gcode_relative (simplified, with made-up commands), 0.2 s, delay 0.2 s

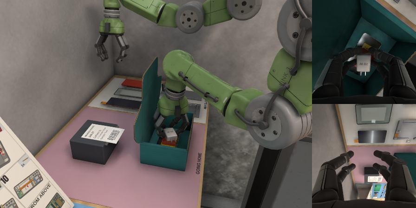R 539 -209 1017, 0 14 -99, -100 0 0, 47, tips 18 -32 147, 18 31 146, -18 31 146, -18 -31 146. L 267 -8 858, 9 -17 -98, -87 -49 0, 13, tips 18 17 144, 18 -11 143, -18 -24 146, -18 23 146. Base. Camera 172 664 1342, 18 -85 -50, -97 -22 3

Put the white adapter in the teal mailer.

T1 G91 G1 X0.0 Y0.0 Z0.0 A0.0 B0.0 C0.0 S47.1
T2 G91 G1 X0.0 Y0.0 Z0.0 A0.0 B0.0 C0.0 S42.4
T2 M100 (thumb) 0.0 10.5 1.2
T2 M100 (index) 0.0 -14.8 2.2
T2 M100 (middle) 0.0 -14.1 2.0
T2 M100 (ring) 0.0 14.1 2.0
